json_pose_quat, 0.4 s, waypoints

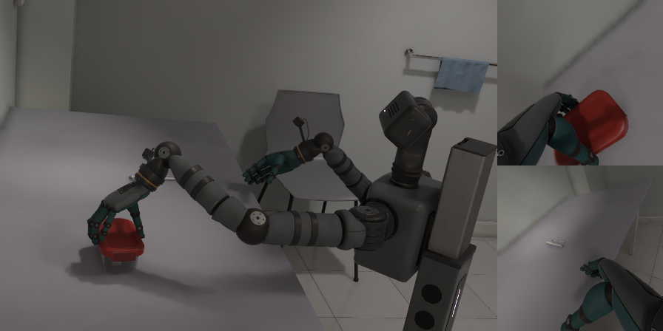R 510 -73 824, 16 81 -57, 90 -36 -26, 96, tips 15 -12 123, 21 106 124, 4 106 125, -13 107 122, -28 104 102. L 533 503 816, -9 5 -99, -57 -82 2, 93, tips 15 9 124, 21 -99 125, 4 -99 125, -12 -100 122, -27 -91 108. Camera -399 1561 1535, 47 -81 -34, -83 -54 15
{"right": {"position": [0.510, -0.073, 0.824], "rotation": [0.348, -0.766, -0.445, -0.306], "gripper": 0.096, "thumb": [0.015, -0.012, 0.123], "index": [0.021, 0.106, 0.124], "middle": [0.004, 0.106, 0.125], "ring": [-0.013, 0.107, 0.122], "little": [-0.028, 0.104, 0.102]}, "left": {"position": [0.533, 0.503, 0.816], "rotation": [0.008, -0.952, 0.301, 0.050], "gripper": 0.093, "thumb": [0.015, 0.009, 0.124], "index": [0.021, -0.099, 0.125], "middle": [0.004, -0.099, 0.125], "ring": [-0.012, -0.100, 0.122], "little": [-0.027, -0.091, 0.108]}}

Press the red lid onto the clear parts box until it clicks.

{"right": {"rotation": [0.349, -0.766, -0.445, -0.307]}, "left": {"position": [0.533, 0.503, 0.813], "rotation": [0.007, -0.952, 0.301, 0.050], "gripper": 0.078, "thumb": [0.014, -0.033, 0.126], "index": [0.021, -0.073, 0.126], "middle": [0.004, -0.083, 0.125], "ring": [-0.012, -0.095, 0.123], "little": [-0.027, -0.091, 0.109]}}
